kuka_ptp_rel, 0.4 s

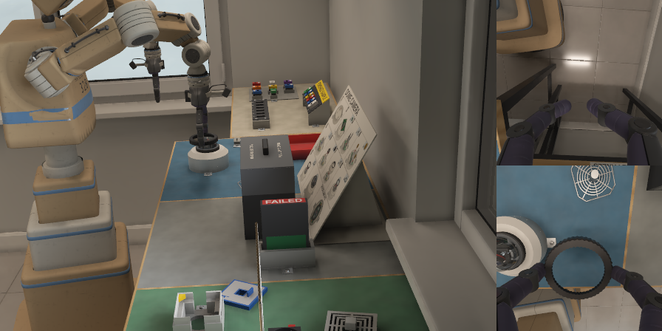R joints 125 28 -123 97 -70 26 -100, 423 -262 904, 0 -1 -100, -24 -97 1, 73, tips 0 -46 146, 0 43 146. L joints 125 52 -121 123 -75 13 63, 334 339 868, 0 0 -100, 9 100 0, 17, tips 0 17 146, 0 -17 147. Torso joints 412. Base. Camera 229 -2093 1526, 16 92 -36, 98 -19 -6

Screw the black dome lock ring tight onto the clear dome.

R: PTP_REL {A1 -2.96, A2 -18.09, A3 -0.04, A4 -11.78, A5 5.27, A6 4.59, A7 -23.79}
R: GRIP(57.8)
L: PTP_REL {A1 0.04, A2 0.02, A3 0.02, A4 0.09, A5 -0.02, A6 0.00, A7 0.07}
L: GRIP(17.6)
